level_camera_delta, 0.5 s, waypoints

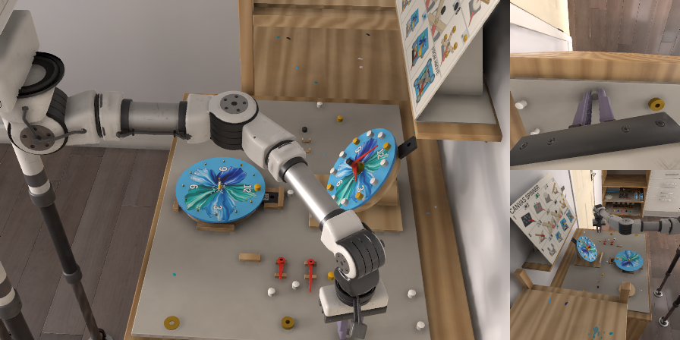R 160 1063 663, 1 100 0, -98 1 -19, 13. Base. Camera 1089, -1 70 72, 100 1 0

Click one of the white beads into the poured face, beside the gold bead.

R487457521500500500487 B500500500
